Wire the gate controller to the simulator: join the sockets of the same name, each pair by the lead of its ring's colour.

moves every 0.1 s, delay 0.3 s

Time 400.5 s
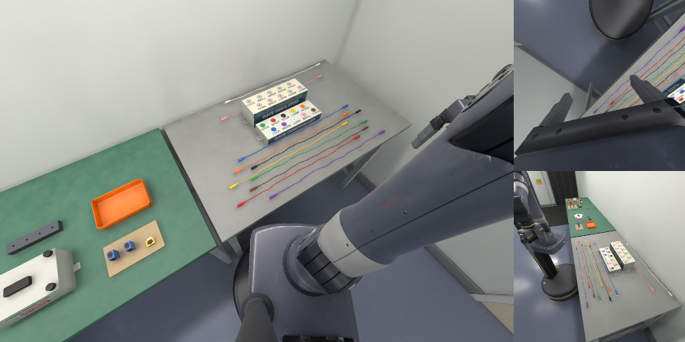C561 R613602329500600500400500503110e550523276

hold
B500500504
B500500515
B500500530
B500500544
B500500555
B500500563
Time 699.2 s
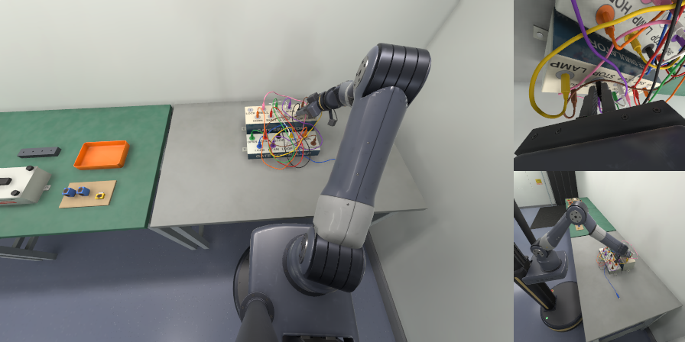C561 R541655415448575540439500421011e554553330

hold
hold
hold
R500502499
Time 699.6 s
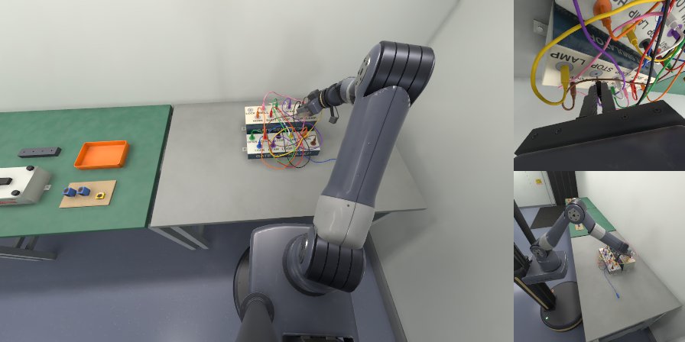C561 R541652415447575541439500421011e554553330

R499504500
R493503504
R488501509
R494500512
R505499511
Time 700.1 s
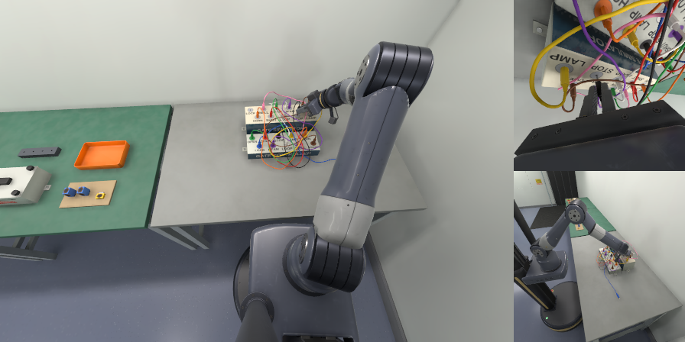C561 R540654416447575541439500421011e554554331

R514499506
R519499499
R518499491
R513499485
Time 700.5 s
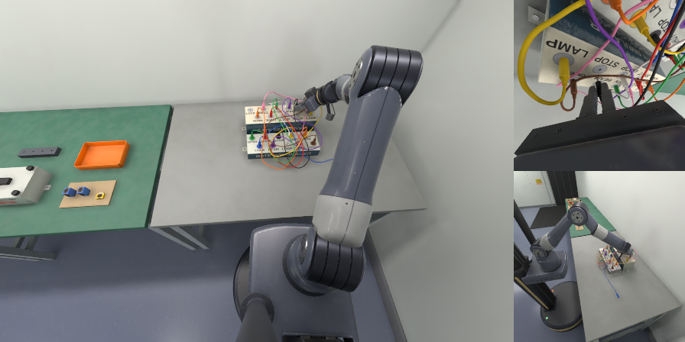C561 R541654421447575540439500421011e554556333

R507499481
R500500479
R492500481
R486500485
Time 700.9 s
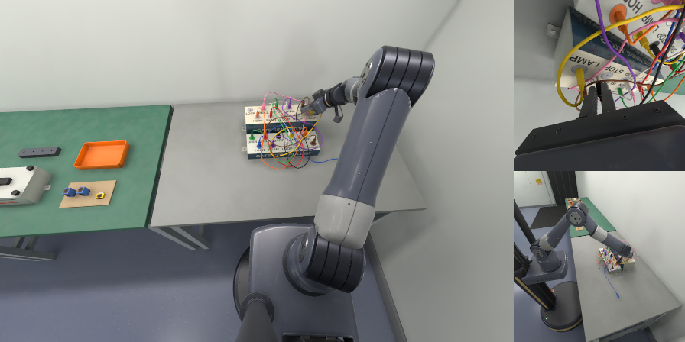C561 R547654417447575541439500421011e557555331

R481499492
R479499500
R482499508
R487499514
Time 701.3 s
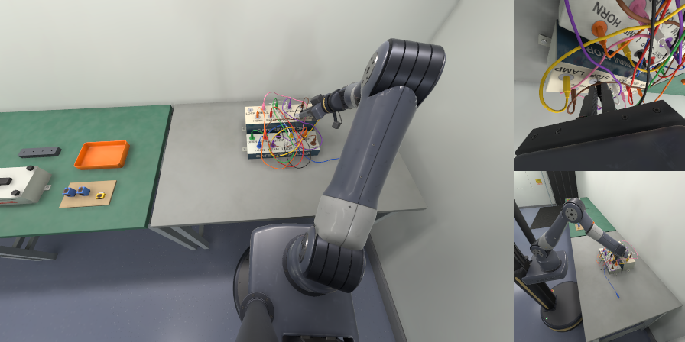C561 R542654410448575541439500421011e554550328

R494499518
R500499517
R508498507
R514498497
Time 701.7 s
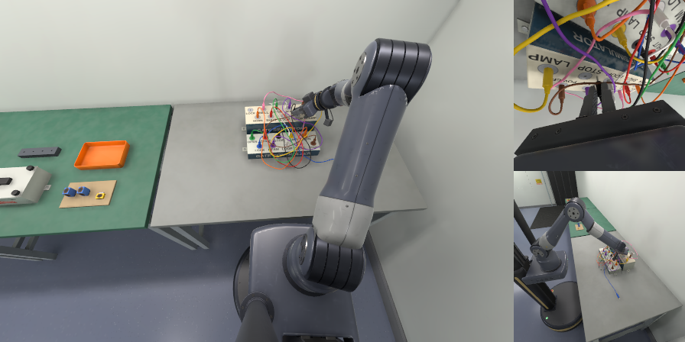C561 R536654414448575540439500421011e552551329

R512498493
R508498494
R505499495
hold
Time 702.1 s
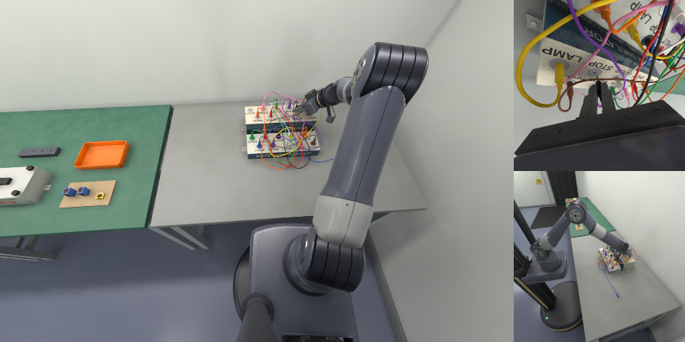C561 R540653417448575541439500421011e553554331

hold
hold
R500499499502500502500
R501499499503500503500
R501499499503500504500
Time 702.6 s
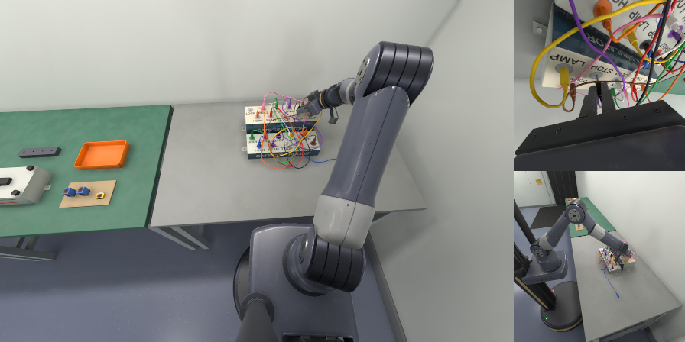C561 R541653415448575541439500421011e554553330

R500499499503500504500
R501500499504500504500
R501500499504500505500
R500500499503500505500
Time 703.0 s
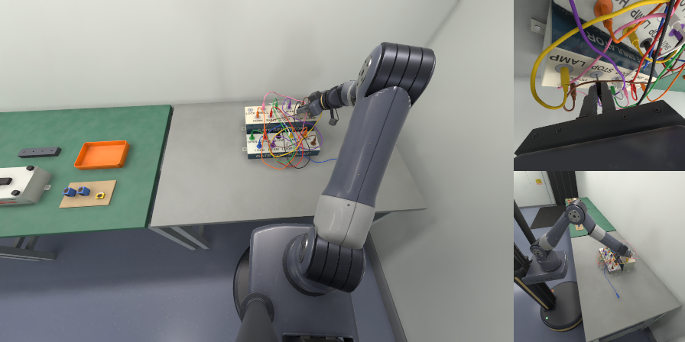C561 R541653415444571543439500421011e556554330

R500499500503500504500
R501499500504500504500
R501499499504500504500
R500500498503500504500
